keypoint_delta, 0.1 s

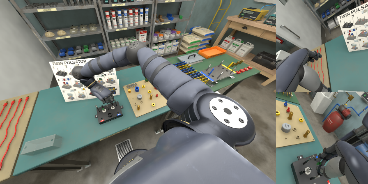R -180 490 329, 7 100 -3, 88 -8 -47, 3, tips 15 37 125, 24 56 126, 7 54 125, -10 41 61, -21 40 55. L -534 259 166, 0 100 0, 63 0 -78, 96, tips 15 12 123, 21 -106 124, 4 -106 125, -13 -107 122, -28 -104 102. Base. Head -39 51. Camera 607, 0 78 63, 100 0 0

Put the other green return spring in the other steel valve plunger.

R498537500503500498496501502t502506498i498494498m500498499r500500500l501500500 L501500501 B500500500 E501500
